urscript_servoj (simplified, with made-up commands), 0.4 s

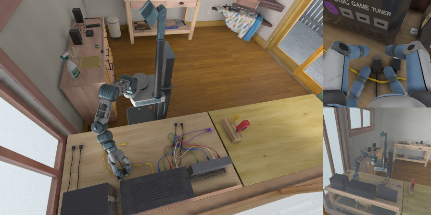R joints -50 -7 52 84 -38 7 99, 297 711 42, -27 72 -64, 82 -18 -54, 48, tips 0 -34 158, 34 0 158, 0 34 158, -33 0 158. Torso joints 557. Base. Camera 180 956 1083, -20 -54 -82, -96 26 7
servoj([-0.8791, -0.1164, 0.9090, 1.4692, -0.6690, 0.1161, 1.7346])
rq_move(178)
set_thumb([0.000, -0.034, 0.158])
set_index([0.034, 0.000, 0.158])
set_middle([0.000, 0.034, 0.158])
set_ring([-0.033, 0.000, 0.158])
set_torso([0.557])
set_base([0.000, 0.000, 0.0000])

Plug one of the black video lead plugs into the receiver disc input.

servoj([-0.8797, -0.1164, 0.9442, 1.4618, -0.6655, 0.0925, 1.7167])
rq_move(199)
set_thumb([0.000, -0.027, 0.156])
set_index([0.025, 0.000, 0.155])
set_middle([0.000, 0.025, 0.155])
set_ring([-0.024, 0.000, 0.155])
